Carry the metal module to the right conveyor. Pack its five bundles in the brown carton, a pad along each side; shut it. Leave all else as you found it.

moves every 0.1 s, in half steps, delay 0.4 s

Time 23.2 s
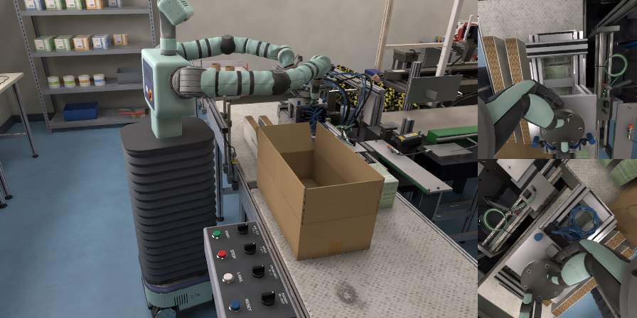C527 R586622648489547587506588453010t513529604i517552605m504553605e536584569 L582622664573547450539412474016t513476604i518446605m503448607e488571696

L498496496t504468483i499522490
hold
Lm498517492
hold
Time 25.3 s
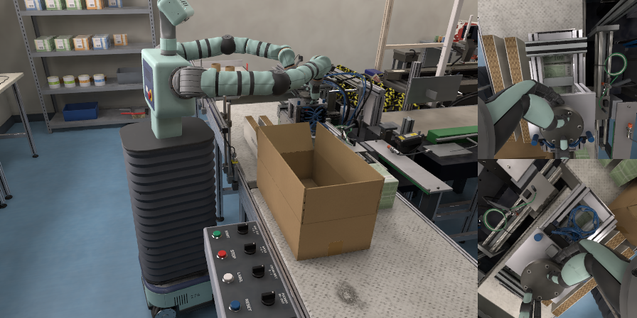C527 R586622648489547587506588453010t513529604i517551605m503552605e536584569 L583622664573547450539412474018t514475604i520444605m508443605e489571696

hold
Lm500499501
hold
L496498499500500500500
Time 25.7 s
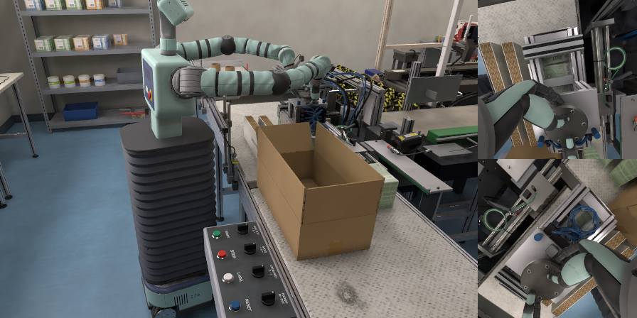C527 R586622648489547587506588453010t513529604i517551605m503552605e536584569 L581622663566547441535412468018t514475604i520444605m508443606e488572696

Lt499499501i498504500m496503500
Lt499498501i498506500m496506499
Lt499497501i498506500m496507499
Lt500495500i499501500m498507499
Lt500500499m499507499
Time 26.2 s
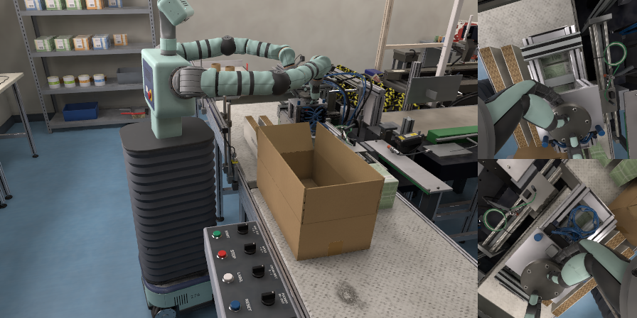C527 R586622648489547587506588453010t513529604i517551605m503552605e536584569 L581622662563547438534412467018t514475604i520444605m508443606e489572696

Lt500500499m500507499
Lm500508498
Lm500508499
Lm500509498
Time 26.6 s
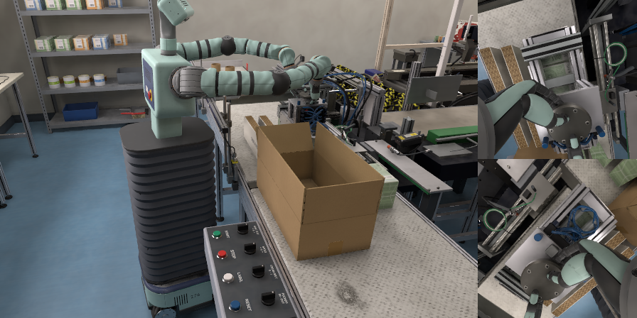C527 R586622648489547587506588453010t513529604i517551605m503552605e536584569 L581622663563547438534412467014t513474605i518447606m503446606e488572696

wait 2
Lt501486496i499511497m501510496
Lt503473489i499520492m501514493
Lt504466482i499525488m501518491
Lm501518491
Rt504532483m501487493
hold
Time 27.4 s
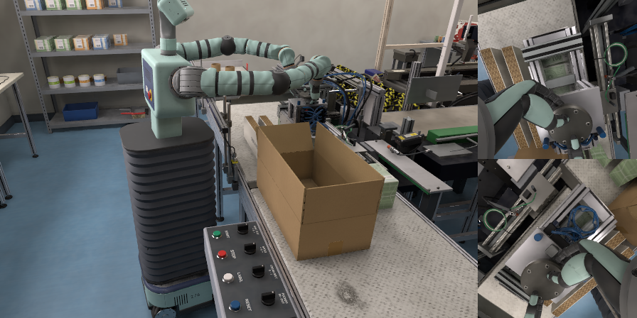C527 R586622648489547587506588453010t513529604i517551605m503552605e536584569 L580622663563548438534412466013t513474604i518448606m503448607e488572696

hold
L499494492
R497486500 L499484492
R496476499 L499474492
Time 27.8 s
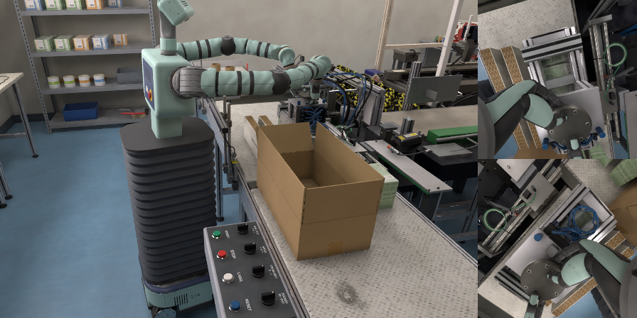C527 R586622648489547587506588453010t513529604i517551605m503552605e536584569 L581622663563547438533412466009t512471603i517449605m499449606e488572696

R496466499 L497462490t505470484i500525487m505519491
R493458500t504528485m501483492 L493456492m505519491
R486454499502500497500t504529483i499472487m501484494 L486452495
R480454500 L482454497
R481456498 L482454501
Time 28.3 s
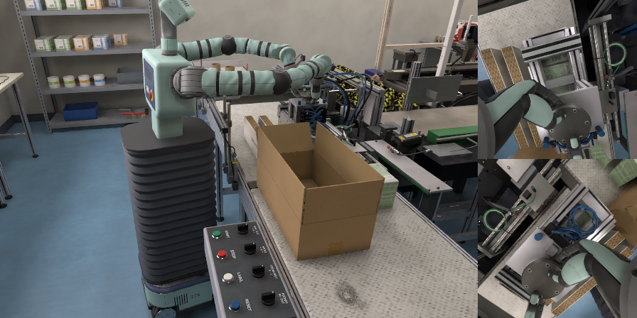C527 R587621648489548587505588452009t513533603i518554606m503555606e536584569 L582621663562548438534412466007t512467602i517446606m499447607e488571696

hold
hold
hold
R491464498 L490464500
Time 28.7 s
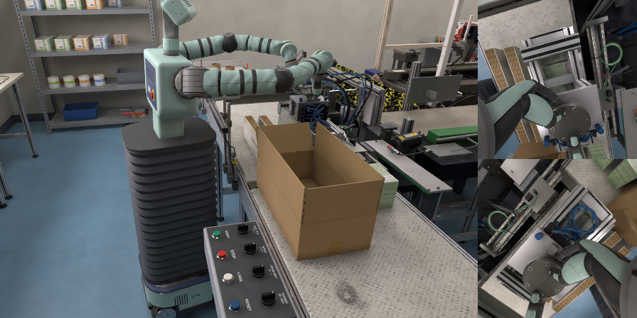C527 R587616648489547587506588453008t513536602i517557606m504557606e536581567 L582616662562548438534412466007t513464601i517444606m500445608e488568696

R488442499 L488442499
R486430499 L484426498
R483426499 L481424498
R482430504 L480428503
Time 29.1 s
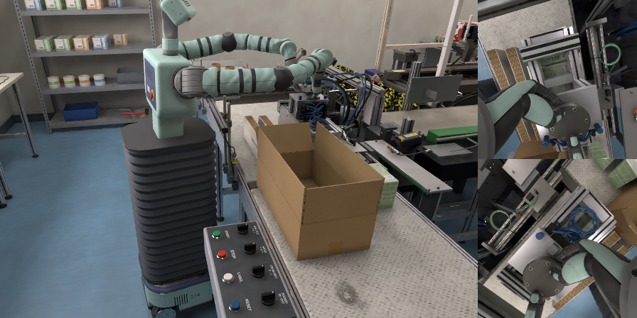C527 R587615648488547588506588454008t513537602i517558606m504558607e536580568 L582615663562548438534412467007t513464601i517444607m500444608e488567696

R480438510 L479434511
R471442521 L473440522
R462442529 L462438529
R453434522e495476524 L452430523
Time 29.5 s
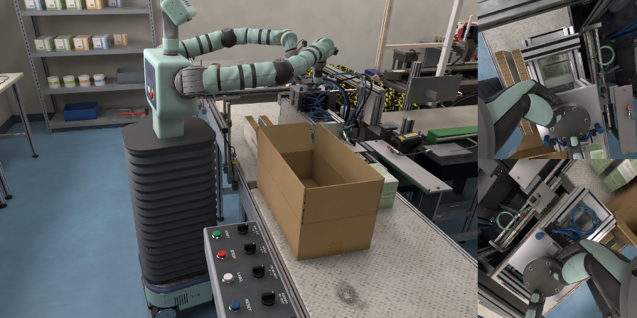C527 R587603648489547588506588454008t513538602i517558606m504558607e535574569 L582603663563548438534412466006t513463601i517444607m500444608e487562695

R448424508e494472511 L447420510
R446416494e493474500 L445414496
R447412484t504524485m500481492e491460498 L447412487
R448418483 L448416483
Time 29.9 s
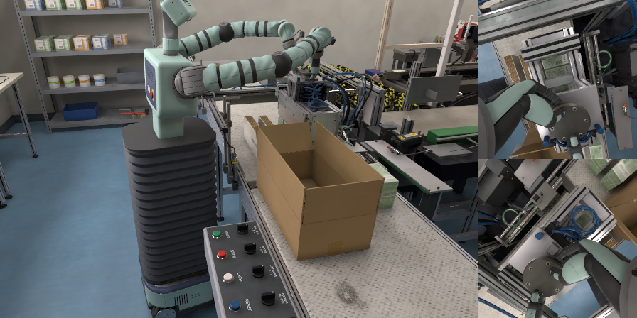C527 R583593653488547588506588453008t513538602i517558606m504558607e534568572 L578593667563548438534412467006t513463601i517443607m500444608e484556699

R451418485 L451416485
R455422483500498500500 L452418483
R459428478500496500500 L454424477498496499500
R467440464500492500500 L461438462498490499500
